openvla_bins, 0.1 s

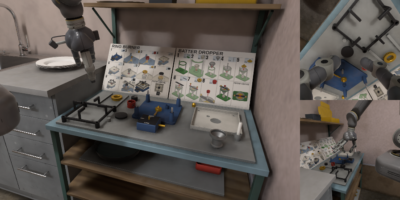R -228 -100 788, 11 84 54, -38 -46 80, 34, tips 0 -29 176, 30 122 160, 0 28 178, -30 122 160. Base. Camera 1231, 2 -92 -39

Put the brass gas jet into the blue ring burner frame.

128 128 128 128 128 128 56 128 128 128 128 128 128 128 128 128 128 128 128 128 128 116
